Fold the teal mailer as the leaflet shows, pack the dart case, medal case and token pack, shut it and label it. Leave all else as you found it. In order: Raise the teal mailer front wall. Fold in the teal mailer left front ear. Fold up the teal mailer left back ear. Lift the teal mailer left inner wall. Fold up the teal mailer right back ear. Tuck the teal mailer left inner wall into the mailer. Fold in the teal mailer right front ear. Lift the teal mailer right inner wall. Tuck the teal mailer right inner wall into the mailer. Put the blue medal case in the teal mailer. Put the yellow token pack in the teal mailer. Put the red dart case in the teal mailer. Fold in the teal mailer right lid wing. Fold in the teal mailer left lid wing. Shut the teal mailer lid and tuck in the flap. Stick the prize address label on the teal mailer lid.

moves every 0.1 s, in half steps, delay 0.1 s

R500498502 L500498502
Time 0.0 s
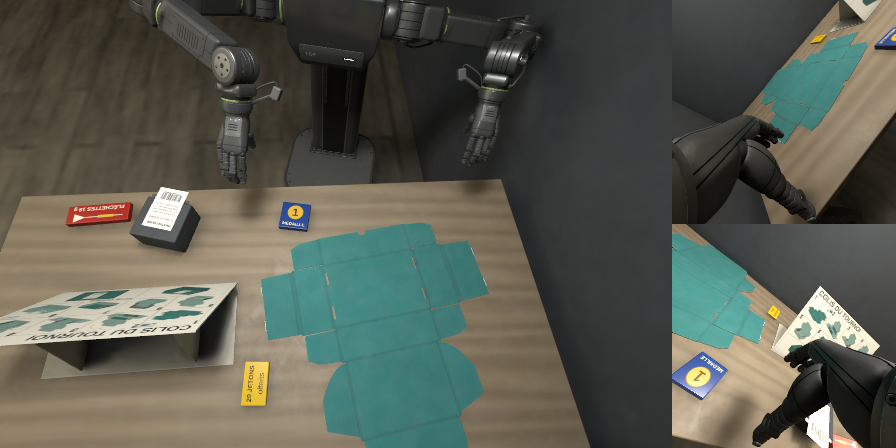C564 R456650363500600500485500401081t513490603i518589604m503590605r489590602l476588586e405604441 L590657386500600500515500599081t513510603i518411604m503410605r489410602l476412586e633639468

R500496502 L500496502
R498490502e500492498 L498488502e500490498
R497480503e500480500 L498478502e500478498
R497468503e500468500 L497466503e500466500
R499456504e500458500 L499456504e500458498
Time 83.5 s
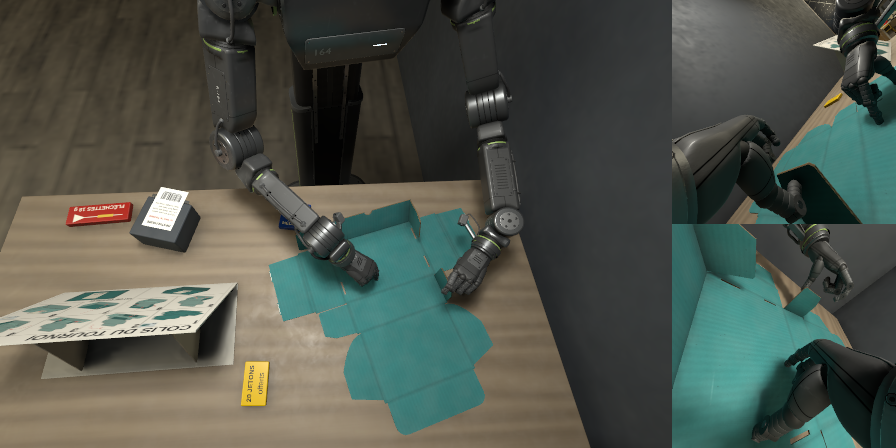C564 R525699314501600498594498465056t514491603i513583605m505536562r491534555l482533550e450646372 L570683299462582457554557561033t513492591i513430591m505463563r492467556l482467550e597639400

Ri502489502 L440536476516506485500
L445544479516506483500
L453550483516506483500
L462558487516506483500
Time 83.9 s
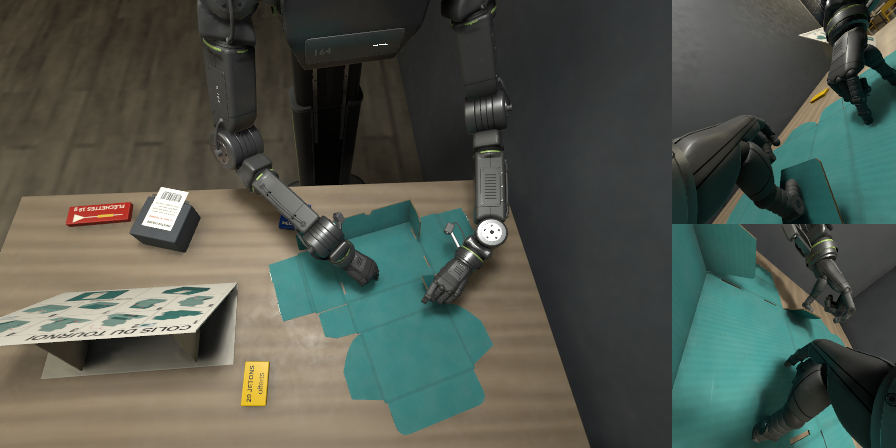C564 R525699314501600499594498465056t514491603i513583605m505536562r491534555l482533550e450646372 L561690296467588465561548564031t512491591i513430591m505463563r492467556l482467550e594637392

L472558489516506485500t501501499
L485540494
hold
Lt501502499
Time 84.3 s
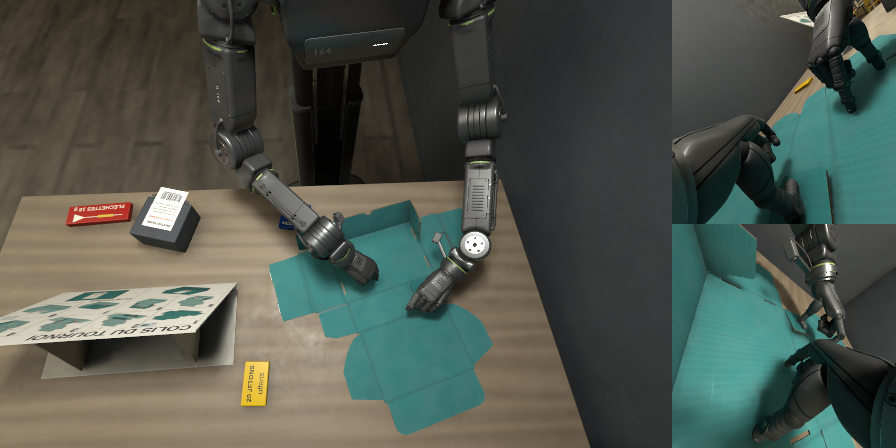C564 R525699314501600498594499465055t514492603i512583605m505536562r491534555l482533550e450646372 L558697295473593473566538565030t512490590i513430591m505463563r492467556l482467550e590636387

hold
hold
L497512497500500502500t502504499
hold
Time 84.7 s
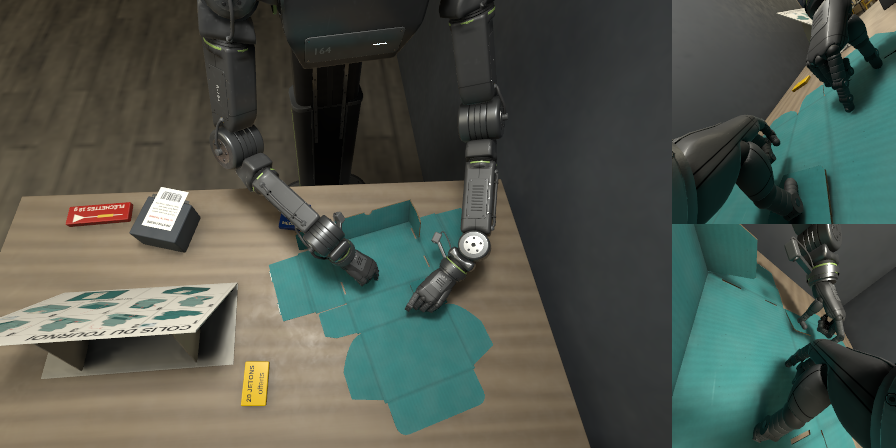C564 R525699314501600498594499465055t513492603i512583605m505536562r491534555l482533550e450646372 L558697295474593474566537565030t512489590i513430591m505463563r492467556l482467550e591636387

Lt503504500
Lt503504500
L500506502
L507484504497502503500
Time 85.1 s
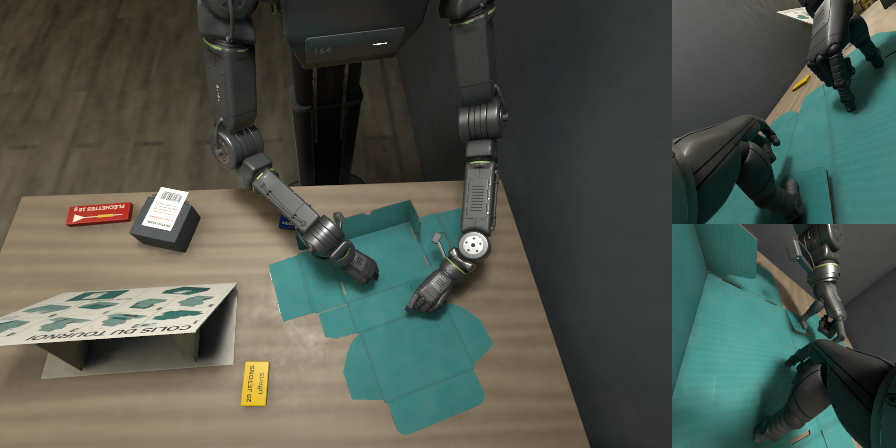C564 R525699314501600499594499465055t513492603i512583605m505536562r491534555l482533550e450646372 L557697295475593474566536565031t512490591i513430591m505463563r492467556l482467550e591636386

Ri504488502 L519462508497504505500t503504499
L534444512496504507500t502503499
L545438519497504505500
Ri502489502 L545434519t500501499
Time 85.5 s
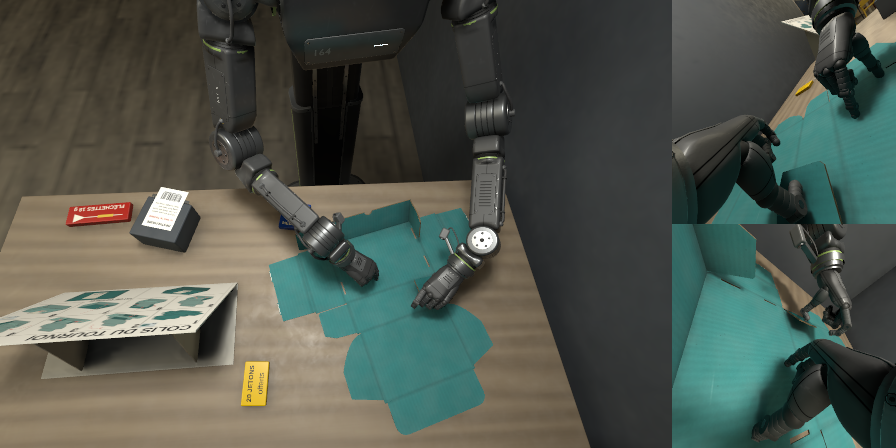C564 R525699314501600499594499465055t515492603i514583605m505536562r491534555l482533550e450646372 L562689297472592473567539563034t515493591i513430591m505463563r492467556l482467550e597635391

L545432520500504500500t498498499e561472528
L543440537503504497500t498498500
L546454558505504497500
L554474580505504497500t499499500
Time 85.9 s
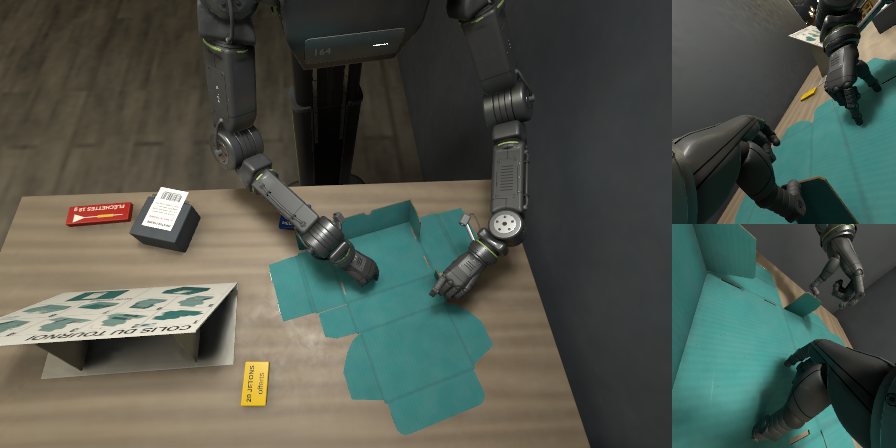C564 R525699314501600499594498465055t514492603i513583605m505536562r491534555l482533550e450646372 L570678303473593474568537563032t513491591i513430591m505463563r492467556l482467550e608630398

Ri502489502 L562488596504506499500
L567496603502506498500
L569502604502506498500
Ri502489502 L570512598503506497500
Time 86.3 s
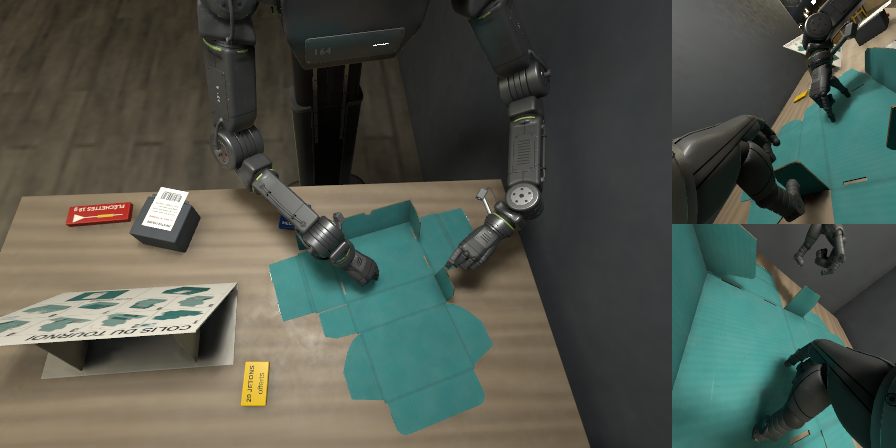C564 R525699314501600499594499465055t514492603i513583605m505536562r491534555l482533550e450646372 L581677320473593476571536561032t513491591i513430591m505463563r492467556l482467550e618626413

L572526588505508495500
L573546574506510493500
L576562563508512492500
L578574553508512492500
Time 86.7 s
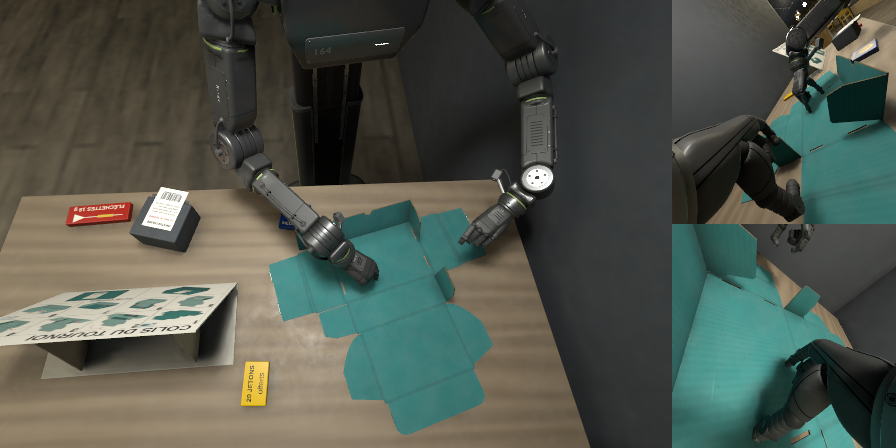C564 R525699314501600499594499465055t514492603i513583605m505536562r491534555l482533550e450646372 L595685336476595481576530558032t513491591i513430591m505463563r492467556l482467550e621623423

L572572545508512492500
L547550527506508493500
hold
Ri502489502
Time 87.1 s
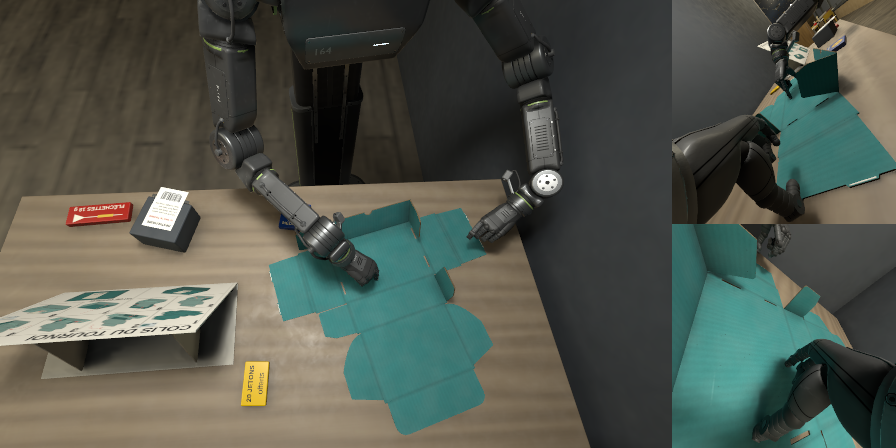C564 R525699314501600499594498465055t514492603i513583605m505536562r491534555l482533550e450646372 L603693340478596485579527555032t513491591i513430591m505463563r492467556l482467550e620625422

L500502500
hold
L500508498e503498497
L505528497
L509546498
